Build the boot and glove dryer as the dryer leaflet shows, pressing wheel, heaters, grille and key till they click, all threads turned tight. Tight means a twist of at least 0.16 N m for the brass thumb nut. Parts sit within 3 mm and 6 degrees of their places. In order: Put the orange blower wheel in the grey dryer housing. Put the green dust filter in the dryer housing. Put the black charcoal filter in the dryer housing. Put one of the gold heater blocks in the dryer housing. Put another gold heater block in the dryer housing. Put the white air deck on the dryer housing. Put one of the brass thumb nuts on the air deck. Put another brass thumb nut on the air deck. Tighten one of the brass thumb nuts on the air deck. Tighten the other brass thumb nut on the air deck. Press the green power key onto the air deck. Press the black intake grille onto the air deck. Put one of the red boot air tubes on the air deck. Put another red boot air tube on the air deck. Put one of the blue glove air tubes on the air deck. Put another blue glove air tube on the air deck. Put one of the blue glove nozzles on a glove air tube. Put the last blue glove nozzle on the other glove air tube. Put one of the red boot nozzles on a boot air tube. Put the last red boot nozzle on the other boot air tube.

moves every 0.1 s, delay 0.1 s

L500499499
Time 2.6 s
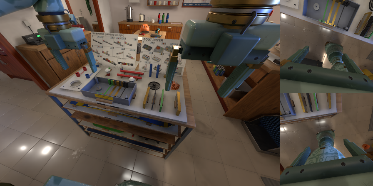C544 R532539290500600501598500483110e600502272 L444547327500600500598500483110e387514287

B501501501
R500499499 B503502503
B506504506
B509506508
B512508511
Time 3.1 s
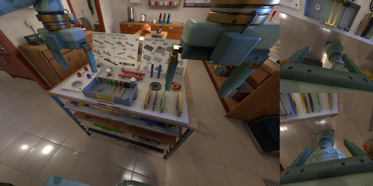C544 R532539290500600501599500483110e600502272 L444546327500600500598500483110e387514288

B514509514
B517511516
L500500500 B519513518
B521514520
B523515522
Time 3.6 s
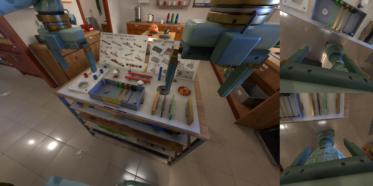C544 R532539290500600501599500483110e600502272 L444547327500600500598500483110e387514287

B524516523
B525517524
B526518525
B527518526
B527518526
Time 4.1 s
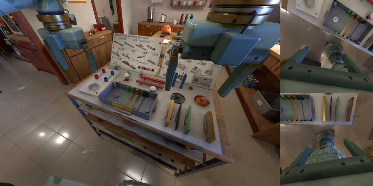C544 R532539290500600501599500483110e600502272 L444547327500600500598500483110e387514287

B526517525
R500500499 B525517524
B524517524
B524516523
B522514521
